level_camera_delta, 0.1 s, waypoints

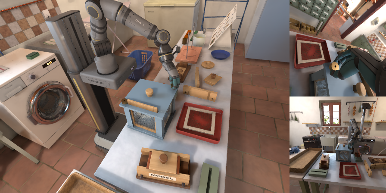R 91 462 572, 1 100 0, 27 0 -96, 20, tips 12 22 104, 20 56 105, 5 54 105. Base. Camera 659, -7 67 74, 100 10 0

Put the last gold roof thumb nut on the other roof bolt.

R500501500500499500485t501513497i499493498m500494498 B500500500
